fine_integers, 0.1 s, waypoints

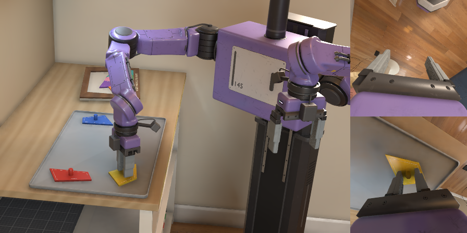R 525 -152 827, 0 0 -100, 29 96 0, 32. L 465 348 1092, 0 0 -100, -87 50 0, 94. Camera 1514 922 1685, -67 -61 -42, -69 73 5
52546,-15247,82694,4621,31044,25,3235,46482,34843,109178,-15732,27176,-21,9400

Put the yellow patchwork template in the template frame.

52528,-15227,82741,4616,31044,29,735,46523,34768,109187,-15734,27174,-19,9400
